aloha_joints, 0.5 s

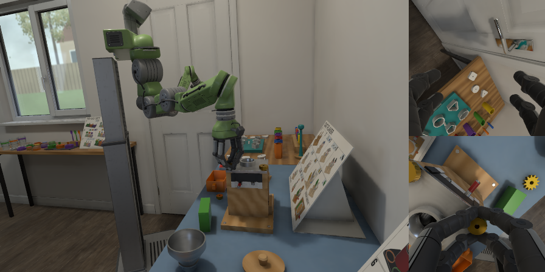R joints 67 18 72 15 132 132 -127, 291 -680 194, 1 0 -100, -98 -22 -1, 0, tips 19 -3 146, 18 7 146, -18 3 146, -18 -3 146. L joints 29 -6 63 90 124 143 -56, 513 429 328, 52 28 -81, 72 38 59, 98, tips 19 57 147, 18 -57 147, -18 -57 147, -18 57 147. Torso joints 742. Base. Camera 49 -1425 466, 21 95 -21, 97 -24 -8
[0.499, -0.105, 1.094, 1.563, 2.173, 2.491, -0.983, 0.77, 0.019, 0.057, 0.147, 0.018, -0.057, 0.147, -0.018, -0.057, 0.147, -0.018, 0.057, 0.147, 1.165, 0.309, 1.255, 0.268, 2.311, 2.299, -2.225, 0.00, 0.019, -0.003, 0.146, 0.018, 0.007, 0.146, -0.018, 0.003, 0.146, -0.018, -0.003, 0.146, 0.742, 0.000, 0.000, 0.000]

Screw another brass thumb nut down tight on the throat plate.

[0.499, -0.105, 1.095, 1.563, 2.172, 2.491, -0.983, 0.78, 0.019, 0.057, 0.147, 0.018, -0.057, 0.147, -0.018, -0.057, 0.147, -0.018, 0.057, 0.147, 1.165, 0.305, 1.197, 0.365, 2.273, 2.357, -1.818, 0.00, 0.019, 0.022, 0.129, 0.018, -0.029, 0.121, -0.018, -0.033, 0.120, -0.018, 0.032, 0.119, 0.742, 0.000, 0.000, 0.000]
